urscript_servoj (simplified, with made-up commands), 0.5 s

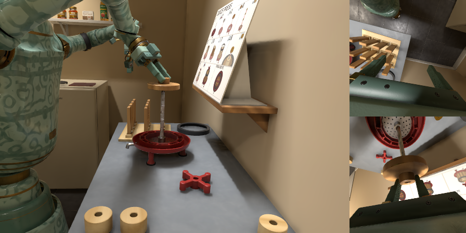R joints 137 -2 -113 98 -128 104 -90, 534 -6 281, 62 -32 -72, 46 89 1, 37. L joints 157 84 -126 116 153 -133 81, 389 425 276, 0 0 -100, 0 100 0, 110. Torso joints 247. Base. Camera 485 -851 362, 10 96 -24, 99 -10 4
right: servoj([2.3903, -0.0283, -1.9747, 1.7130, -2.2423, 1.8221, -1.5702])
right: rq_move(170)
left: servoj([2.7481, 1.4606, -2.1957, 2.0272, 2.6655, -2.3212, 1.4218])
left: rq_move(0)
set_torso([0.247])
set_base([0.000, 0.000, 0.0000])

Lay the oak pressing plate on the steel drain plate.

right: servoj([2.3677, -0.0337, -1.9887, 1.7252, -2.2601, 1.8121, -1.5390])
right: rq_move(194)
left: servoj([2.7475, 1.4598, -2.1958, 2.0270, 2.6650, -2.3202, 1.4213])
